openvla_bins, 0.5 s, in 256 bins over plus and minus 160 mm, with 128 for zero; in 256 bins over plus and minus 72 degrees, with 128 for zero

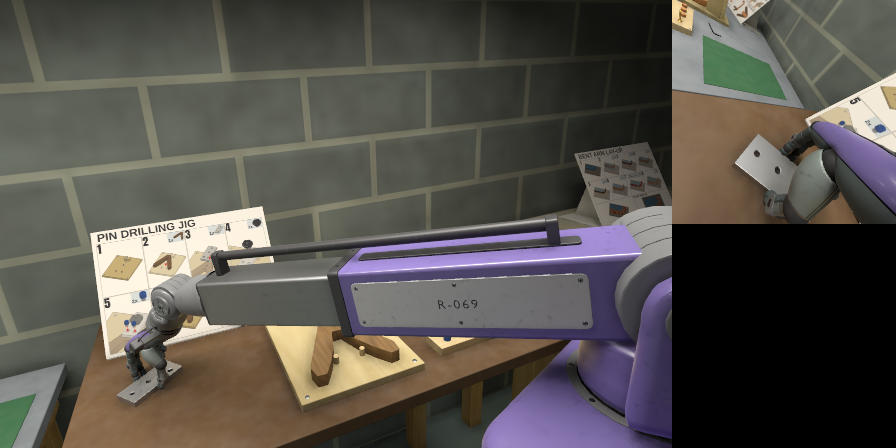R -380 318 822, 7 95 30, -89 -7 44, 48, tips 16 18 122, 23 81 123, 7 80 123, -8 29 71, -16 30 61. Base. Camera 541, -7 -95 -31

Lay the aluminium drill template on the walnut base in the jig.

129 117 126 128 130 128 91 128 128 128 128 128 128 128 128 128 128 127 124 128 129 126 128 128 128
